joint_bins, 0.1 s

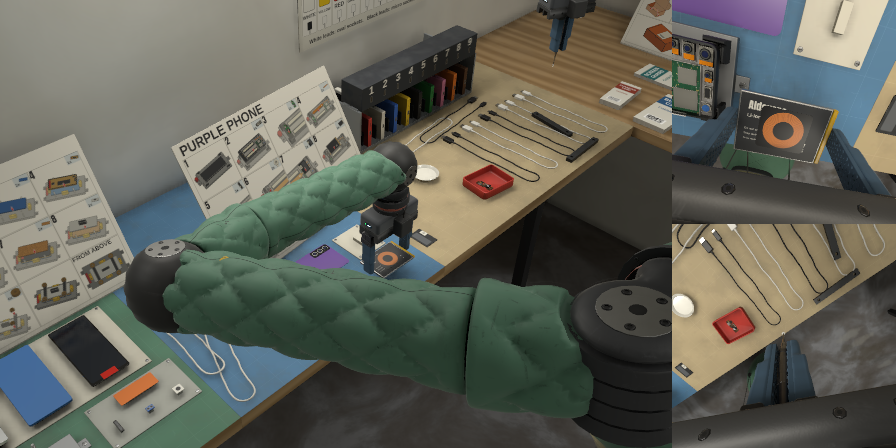R joints 124 71 -123 104 -80 87 49, 713 -528 304, 0 0 -100, -32 -95 0, 9. L joints 81 32 -98 113 77 -81 87, 652 14 55, 0 0 -100, 7 -100 0, 89. Torso joints 735. Base. Camera -91 758 994, 59 -49 -64, -64 -77 0

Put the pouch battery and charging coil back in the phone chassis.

128 128 128 128 128 128 128 1 129 133 127 130 128 129 125 200 128 128 128 128
